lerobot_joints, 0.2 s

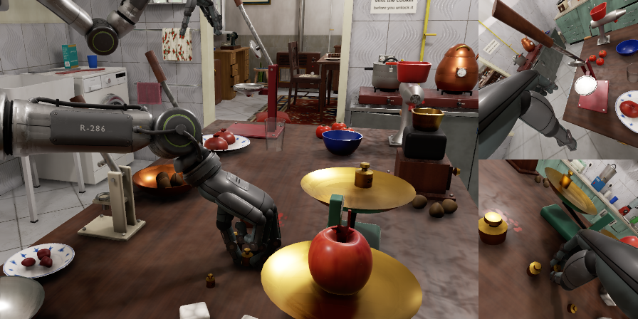R joints -8 41 90 20 -50 36, 471 -629 20, 0 -1 -100, 87 -50 1, 11, tips 17 39 148, 29 66 150, 7 68 149, -12 48 73, -25 48 66. L joints 42 18 102 15 -105 14, 729 265 367, 0 0 -100, -100 0 0, 114, tips 18 13 147, 25 -124 148, 5 -124 149, -15 -125 145, -33 -123 122. Torso joints 932. Camera 191 -1195 403, 40 86 -32, 90 -43 -1
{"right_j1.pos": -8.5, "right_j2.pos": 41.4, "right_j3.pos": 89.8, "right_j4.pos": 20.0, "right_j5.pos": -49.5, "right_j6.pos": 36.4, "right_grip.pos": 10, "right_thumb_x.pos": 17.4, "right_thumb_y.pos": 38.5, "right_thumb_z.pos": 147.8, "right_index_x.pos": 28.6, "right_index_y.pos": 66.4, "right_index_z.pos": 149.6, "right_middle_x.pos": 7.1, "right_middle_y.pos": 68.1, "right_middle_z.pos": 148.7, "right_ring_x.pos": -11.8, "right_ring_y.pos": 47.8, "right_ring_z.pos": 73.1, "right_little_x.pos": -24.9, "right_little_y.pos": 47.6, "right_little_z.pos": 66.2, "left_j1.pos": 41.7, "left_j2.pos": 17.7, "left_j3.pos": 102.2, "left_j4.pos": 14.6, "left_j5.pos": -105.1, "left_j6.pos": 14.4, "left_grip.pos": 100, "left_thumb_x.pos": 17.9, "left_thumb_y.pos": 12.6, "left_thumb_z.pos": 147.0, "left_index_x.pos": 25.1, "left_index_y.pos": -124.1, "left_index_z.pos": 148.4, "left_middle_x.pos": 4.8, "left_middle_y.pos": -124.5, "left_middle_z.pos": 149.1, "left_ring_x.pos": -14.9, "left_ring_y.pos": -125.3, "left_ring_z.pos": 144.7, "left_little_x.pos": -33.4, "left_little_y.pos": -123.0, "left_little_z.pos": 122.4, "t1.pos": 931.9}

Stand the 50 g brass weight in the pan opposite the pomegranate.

{"right_j1.pos": -6.9, "right_j2.pos": 42.5, "right_j3.pos": 90.0, "right_j4.pos": 21.9, "right_j5.pos": -51.5, "right_j6.pos": 36.1, "right_grip.pos": 0, "right_thumb_x.pos": 18.8, "right_thumb_y.pos": 48.4, "right_thumb_z.pos": 145.2, "right_index_x.pos": 27.8, "right_index_y.pos": 60.8, "right_index_z.pos": 147.7, "right_middle_x.pos": 7.0, "right_middle_y.pos": 64.3, "right_middle_z.pos": 147.3, "right_ring_x.pos": -11.8, "right_ring_y.pos": 48.8, "right_ring_z.pos": 70.1, "right_little_x.pos": -24.9, "right_little_y.pos": 47.6, "right_little_z.pos": 63.3, "left_j1.pos": 41.7, "left_j2.pos": 17.7, "left_j3.pos": 102.2, "left_j4.pos": 14.6, "left_j5.pos": -105.1, "left_j6.pos": 14.4, "left_grip.pos": 100, "left_thumb_x.pos": 17.9, "left_thumb_y.pos": 12.6, "left_thumb_z.pos": 147.0, "left_index_x.pos": 25.1, "left_index_y.pos": -124.1, "left_index_z.pos": 148.4, "left_middle_x.pos": 4.8, "left_middle_y.pos": -124.5, "left_middle_z.pos": 149.1, "left_ring_x.pos": -14.9, "left_ring_y.pos": -125.3, "left_ring_z.pos": 144.7, "left_little_x.pos": -33.4, "left_little_y.pos": -122.9, "left_little_z.pos": 122.4, "t1.pos": 932.0}
